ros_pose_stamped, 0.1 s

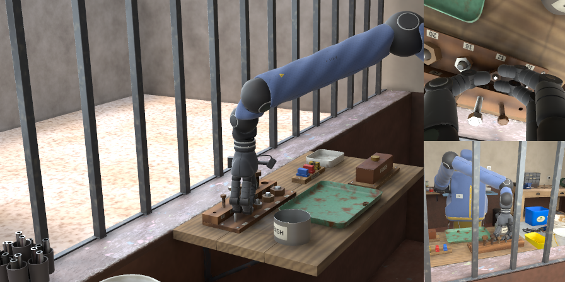R 785 316 25, 0 0 -100, -56 83 0, 8, tips 0 -18 159, 15 15 160, -15 10 160. Base. Camera -481 1351 684, 78 -57 -27, -60 -80 -4
pose: {position: {x: 0.7847, y: 0.3159, z: 0.0247}, orientation: {x: -0.292, y: 0.956, z: 0.001, w: 0.001}}
gripper: {position: 0.0078}
thumb: {thumb_x: 0.0000, thumb_y: -0.0178, thumb_z: 0.1585}
index: {index_x: 0.0152, index_y: 0.0150, index_z: 0.1602}
middle: {middle_x: -0.0152, middle_y: 0.0100, middle_z: 0.1602}
base: {forward: 0.0000, left: 0.0000, turn_left: 0.000}

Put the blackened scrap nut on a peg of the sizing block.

gripper: {position: 0.0068}
thumb: {thumb_x: 0.0000, thumb_y: -0.0188, thumb_z: 0.1585}
index: {index_x: 0.0152, index_y: 0.0140, index_z: 0.1602}
middle: {middle_x: -0.0152, middle_y: 0.0090, middle_z: 0.1602}
base: {forward: -0.0001, left: -0.0001, turn_left: 0.000}
